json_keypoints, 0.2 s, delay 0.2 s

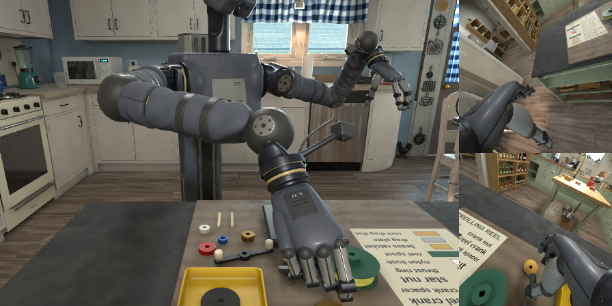R 756 -216 61, 12 26 -96, 90 -43 -1, 30, tips 16 16 107, 16 78 107, 6 44 74, -10 40 66, -22 39 59. L 378 425 212, 0 0 -100, -100 0 0, 96, tips 15 12 123, 21 -106 124, 4 -106 125, -13 -107 122, -28 -104 102. Base. Camera 989 -514 344, -83 49 -28, 51 86 0
{"right": {"points": [741.4, -247.9, 175.6, 733.1, -205.5, 60.9, 778.5, -227.3, 60.6], "thumb": [15.5, 15.6, 107.0], "index": [15.9, 78.4, 107.2], "middle": [6.1, 43.6, 74.0], "ring": [-9.8, 39.9, 66.0], "little": [-21.5, 39.0, 59.5]}, "left": {"points": [378.0, 425.2, 331.6, 319.9, 425.1, 211.6, 435.9, 425.1, 211.6], "thumb": [15.0, 12.0, 123.1], "index": [21.1, -105.7, 124.2], "middle": [4.0, -106.2, 125.3], "ring": [-12.5, -106.9, 121.5], "little": [-28.1, -104.4, 102.2]}, "base": [0.0, 0.0, 0.000]}

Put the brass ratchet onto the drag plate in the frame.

{"right": {"points": [744.5, -250.4, 149.6, 740.6, -207.1, 34.9, 784.0, -232.7, 34.8], "thumb": [15.3, 15.8, 107.0], "index": [15.5, 78.4, 107.0], "middle": [6.1, 43.6, 74.1], "ring": [-9.8, 39.9, 66.1], "little": [-21.2, 39.1, 59.1]}, "left": {"points": [377.8, 425.3, 331.5, 319.7, 425.2, 211.5, 435.7, 425.2, 211.4]}, "base": [0.1, 0.0, 0.000]}
